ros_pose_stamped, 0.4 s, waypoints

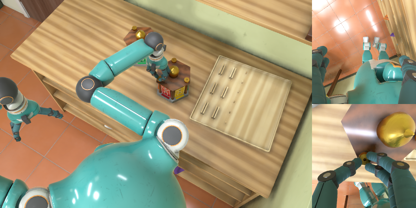R 396 -357 158, -5 -4 -100, -75 -66 6, 6, tips 0 -12 145, 12 13 147, -12 9 146. L 300 146 376, 0 0 -100, 0 -100 0, 126, tips 0 75 145, 12 -74 147, -12 -74 147. Base. Camera -225 -51 1257, 41 -19 -89, -47 -88 -3
right_pose: {position: {x: 0.3964, y: -0.3570, z: 0.1580}, orientation: {x: 0.910, y: -0.414, z: -0.013, w: 0.029}}
right_gripper: {position: 0.0059}
right_thumb: {thumb_x: 0.0000, thumb_y: -0.0123, thumb_z: 0.1452}
right_index: {index_x: 0.0115, index_y: 0.0126, index_z: 0.1473}
right_middle: {middle_x: -0.0115, middle_y: 0.0089, middle_z: 0.1459}
left_pose: {position: {x: 0.3003, y: 0.1458, z: 0.3761}, orientation: {x: -1.000, y: 0.000, z: -0.001, w: 0.001}}
left_gripper: {position: 0.1261}
left_thumb: {thumb_x: 0.0000, thumb_y: 0.0751, thumb_z: 0.1454}
left_index: {index_x: 0.0115, index_y: -0.0741, index_z: 0.1465}
left_middle: {middle_x: -0.0115, middle_y: -0.0741, middle_z: 0.1465}
base: {forward: 0.0000, left: 0.0000, turn_left: 0.000}

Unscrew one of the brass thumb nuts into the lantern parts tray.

right_pose: {position: {x: 0.3954, y: -0.3562, z: 0.1571}, orientation: {x: 0.993, y: -0.112, z: -0.003, w: 0.032}}
right_gripper: {position: 0.0065}
right_thumb: {thumb_x: 0.0000, thumb_y: -0.0125, thumb_z: 0.1453}
right_index: {index_x: 0.0115, index_y: 0.0094, index_z: 0.1454}
right_middle: {middle_x: -0.0115, middle_y: 0.0125, middle_z: 0.1475}
left_pose: {position: {x: 0.3005, y: 0.1460, z: 0.3760}, orientation: {x: -1.000, y: 0.000, z: -0.001, w: 0.001}}
base: {forward: -0.0001, left: 0.0000, turn_left: 0.000}
